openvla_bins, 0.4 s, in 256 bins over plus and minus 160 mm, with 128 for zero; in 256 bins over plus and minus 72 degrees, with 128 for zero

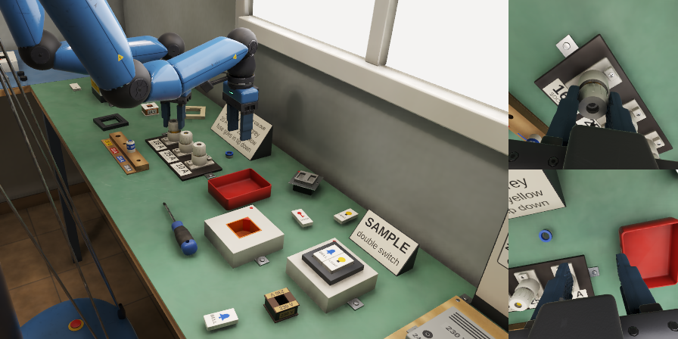R -39 -100 1187, -4 86 51, 53 45 -72, 53. L -234 -136 1345, -5 86 50, 97 15 -17, 34. Base. Camera 635, 4 -86 -50

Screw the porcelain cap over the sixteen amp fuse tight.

128 128 128 128 128 128 145 128 128 128 124 203 172 0 128 128 128
